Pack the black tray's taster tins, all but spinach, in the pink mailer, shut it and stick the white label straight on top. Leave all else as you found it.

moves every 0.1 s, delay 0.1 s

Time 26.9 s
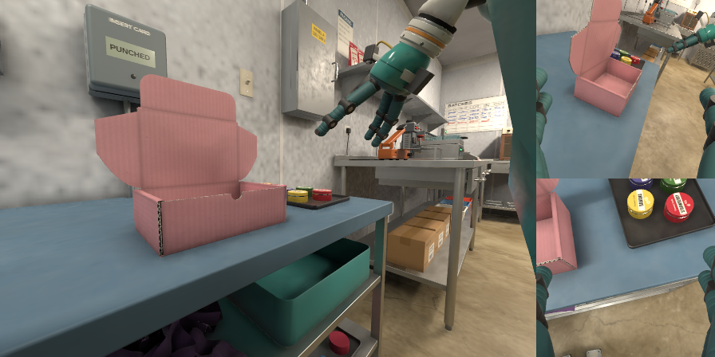C505 R539486352462573557585504552126t500425646i512574647m488574647e621482298 L434479275551507586584474452126t500575645i512426647m488426647e381489155 E458505

hold
R500498500 L500498500
R500493500e497500505 L500493500e501503502
R500486500e496498507 L500486500e502501502
R500480500e496491507 L500480500e503494502
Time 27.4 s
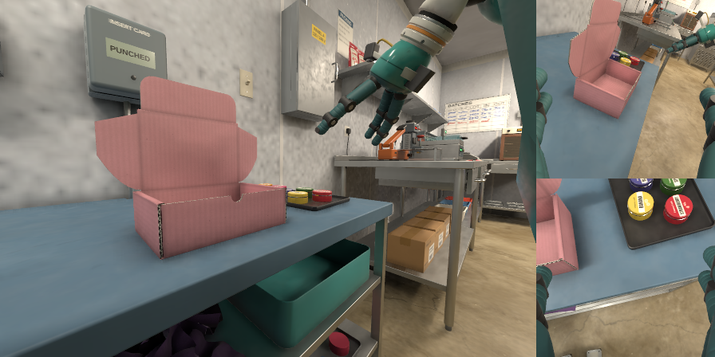C505 R539485351461573557585504553126t500425646i512574647m488574647e620484299 L434478274551507586584474452126t500575645i512426647m488426647e382491155 E458505

R500476500501500500500e496486507 L500476500500500501500e502489502
R500471500e496482509 L500471499e502485503
R501472500e497481507 L500472499e502485503
R500476499e498481504 L500476500501500500500e503486502
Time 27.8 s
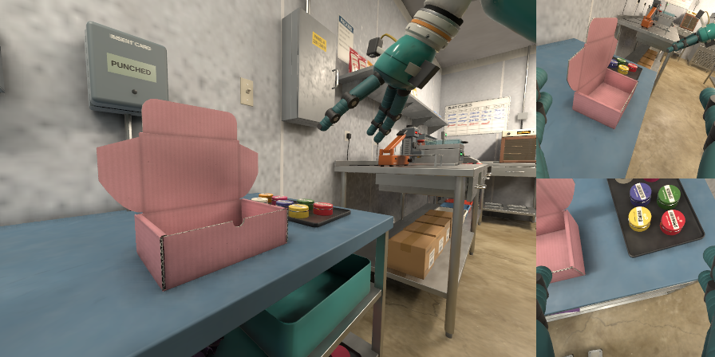C505 R540483350461572557585504553126t500425646i512574647m488574647e620488302 L435476273551507586584475452126t500575645i512426647m488426647e384497156 E458505

R500477499500500501500e499481503 L501477500e503486502
R500478500e499482502 L501478500e503487502
R500480500e499482502 L500479500e504487502
R500479500e500481501 L500480500e505487501
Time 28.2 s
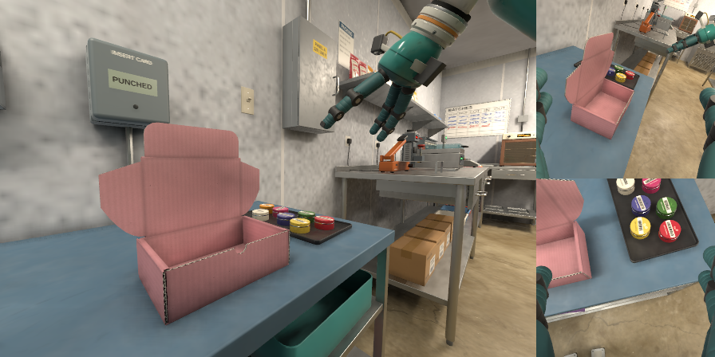C505 R540484349461572557585504553126t500425646i512574647m488574647e620489302 L436476272551506586584476451126t500575645i512426647m488426647e386500156 E458505

R500478500e500480501 L500479499e506486501
R501479499e500479501 L500479499e507486501
R501480499e501479500 L500480500e507487502
R500482500e501480500 L500482500e508489502
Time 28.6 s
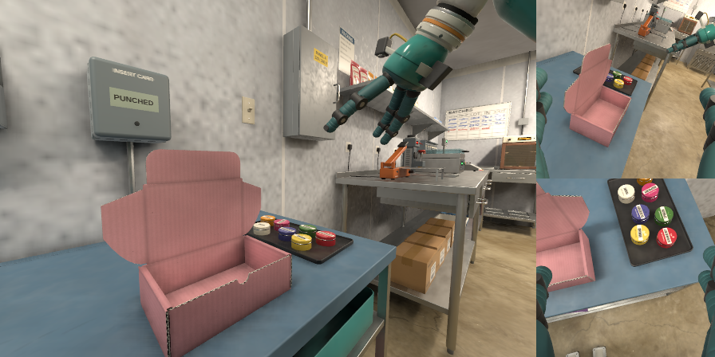C505 R542486348461572557585504553126t500425646i512574647m488574647e621491302 L437478271551506586584476451126t500575645i512426647m488426647e390505155 E458505

R499484501e501481500 L500485501e510491502
R499489501500500499500e502482498 L499489501e513493501
R499496501e502488498 L499497501499500499500e512499501
R499502501499500499500e500496500 L499503501498500499500e507503501
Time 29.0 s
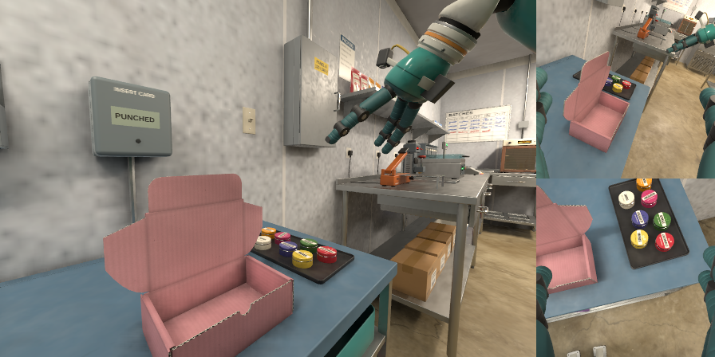C505 R542492348461572557585504553126t500425646i512574647m488574647e622495300 L437485271551506585584475451126t500575645i512426647m488426647e396514155 E458505

hold
hold
hold
hold
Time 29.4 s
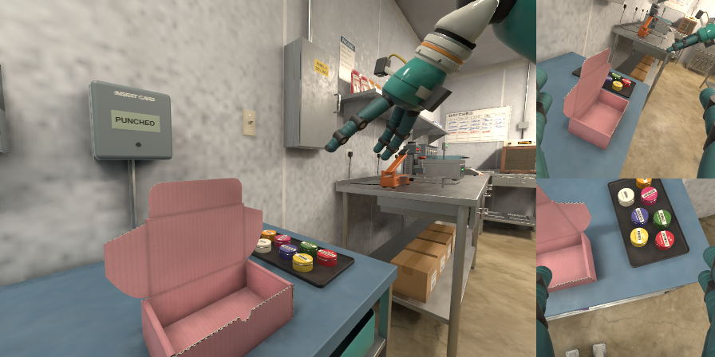C505 R542493348462573557585504553126t500425646i512574647m488574647e622495300 L437486271551507585584474452126t500575645i512426647m488426647e396515155 E458505

B500499500
B500496500
B500491500
B500486501
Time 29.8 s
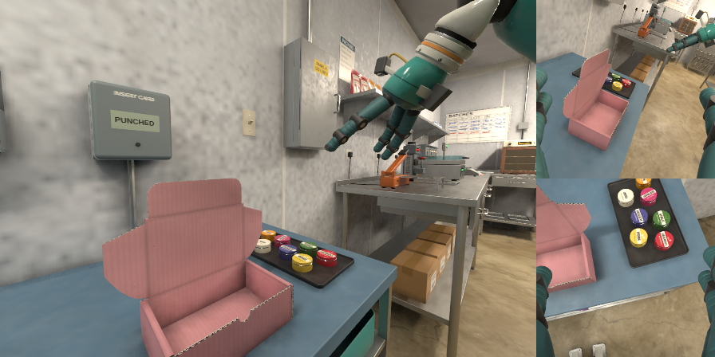C505 R542493348462573557585504553126t500425646i512574647m488574647e622495300 L437486271551507585584474452126t500575645i512426647m488426647e396515155 E458505

B501482501
B501478501
B501473501
R501500500 B501470502
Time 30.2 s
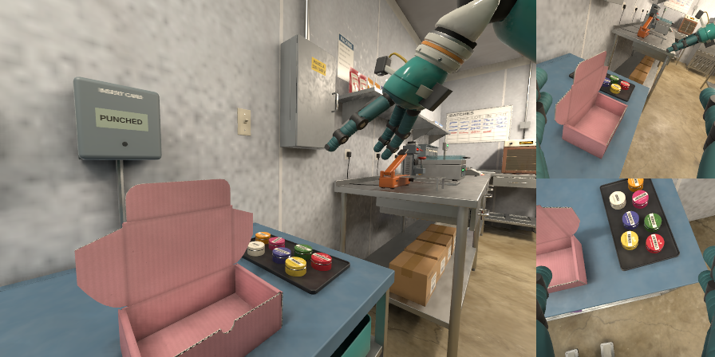C505 R542493348462573557585504553126t500425646i512574647m488574647e622495301 L437486271551507585584474452126t500575645i512426647m488426647e396515155 E458505

B501468502
B501466501
B501465501
B501464502
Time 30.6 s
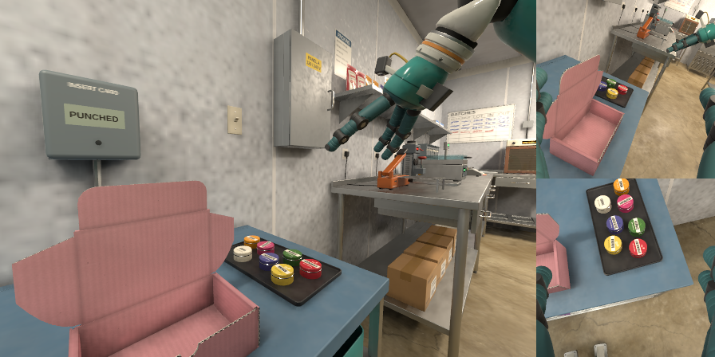C505 R542493348462573557585504553126t500425646i512574647m488574647e622495300 L437486271551507585584474452126t500575645i512426647m488426647e396515155 E458505

B501463502
B501464502
B501465502
B501467502
